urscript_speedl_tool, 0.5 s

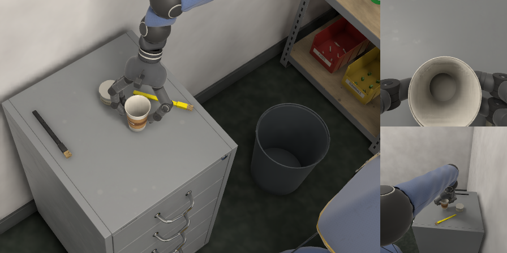R -27 1467 878, -15 91 -40, -93 1 36, 56, tips 0 -40 167, 15 38 167, -15 38 166. Camera 1540, 7 86 50, 100 -8 0

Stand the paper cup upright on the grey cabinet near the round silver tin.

speedl(in_tool([-0.009, 0.000, 0.022, 0.00, 0.00, 0.00]), a=5)
rq_move(155)
set_thumb([0.000, -0.007, 0.008])
set_index([0.000, 0.008, 0.009])
set_middle([0.000, 0.006, 0.007])
